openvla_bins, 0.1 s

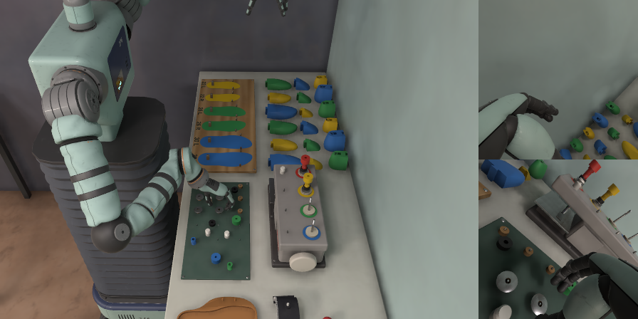R -62 138 1278, 0 72 69, 98 13 -13, 39, tips 13 13 104, 20 65 105, 5 65 105. L 75 -417 1184, 0 72 70, -100 -1 1, 81, tips 13 10 103, 18 -89 104, 3 -90 105. Base. Camera 1873, 0 -72 -70

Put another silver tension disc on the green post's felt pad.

128 134 134 128 128 128 115 128 130 128 128 126 128 128 125 128 128 128 128 128 128 128 255 128 128 128 128 128 128 128 128 128 128 128 128
